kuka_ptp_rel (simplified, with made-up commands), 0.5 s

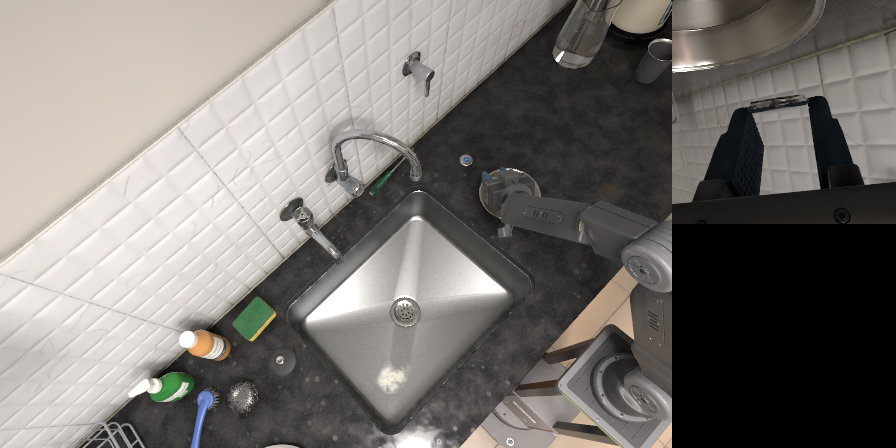R joints 11 29 113 45 -22 150, 488 -179 953, 71 -41 -57, 51 86 2, 34. Camera 290 356 1914, 37 -17 -91, -67 -73 -14

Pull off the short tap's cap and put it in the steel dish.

PTP_REL {A1 1.90, A2 3.26, A3 1.49, A4 -6.77, A5 -3.02, A6 6.22}
GRIP(0.1)
